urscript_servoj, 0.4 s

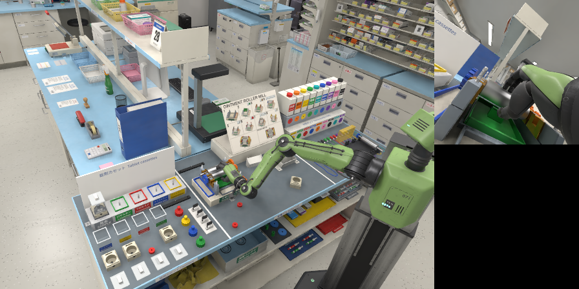R joints -43 75 82 -94 135, 167 -774 106, -25 -73 -64, -21 -60 77, 47, tips 15 15 125, 24 77 125, 6 77 126, -10 42 60. Torso joints 742. Base. Camera 1214 -48 1209, -66 -48 -58, -62 78 5
servoj([-0.7473, 1.3108, 1.4314, -1.6412, 2.3566])
rq_move(131)
set_thumb([0.015, 0.015, 0.125])
set_index([0.024, 0.077, 0.125])
set_middle([0.006, 0.077, 0.126])
set_ring([-0.010, 0.042, 0.060])
set_torso([0.742])
set_base([0.000, 0.000, 0.0000])

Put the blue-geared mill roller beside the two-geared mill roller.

servoj([-0.7461, 1.3090, 1.4310, -1.6416, 2.3554])
rq_move(136)
set_thumb([0.015, 0.016, 0.125])
set_index([0.023, 0.077, 0.125])
set_ring([-0.010, 0.040, 0.065])
set_base([0.000, 0.000, 0.0001])
